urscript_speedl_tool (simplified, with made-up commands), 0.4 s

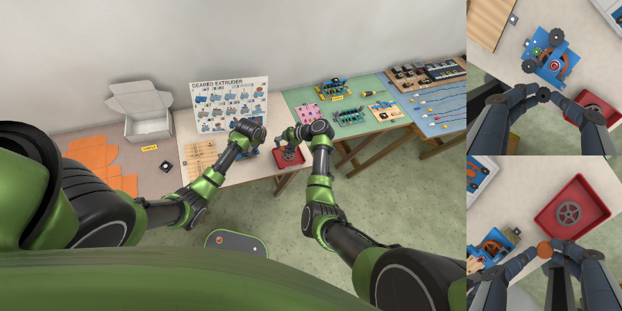R 240 826 456, -15 99 7, 90 16 -39, 19, tips 0 -19 145, 12 17 146, -12 18 146. L 96 821 446, -4 100 -2, 73 4 68, 16, tips 0 17 145, 12 -16 147, -12 -16 146. Base. Head 13 63. Camera 961, 0 89 45, 100 0 0

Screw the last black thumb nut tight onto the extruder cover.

right: speedl(in_tool([0.040, 0.027, 0.002, 0.06, 0.01, 0.05]), a=5)
right: rq_move(246)
right: set_thumb([0.000, 0.000, 0.000])
right: set_index([0.000, 0.000, 0.000])
right: set_middle([0.000, 0.000, 0.000])
left: speedl(in_tool([0.001, 0.040, 0.018, 0.00, 0.00, -0.09]), a=5)
left: rq_move(252)
left: set_thumb([0.000, 0.000, 0.000])
left: set_index([0.000, 0.000, 0.000])
left: set_middle([0.000, 0.000, 0.000])
set_base([0.000, 0.000, 0.000])
set_head([0.00, 0.00])
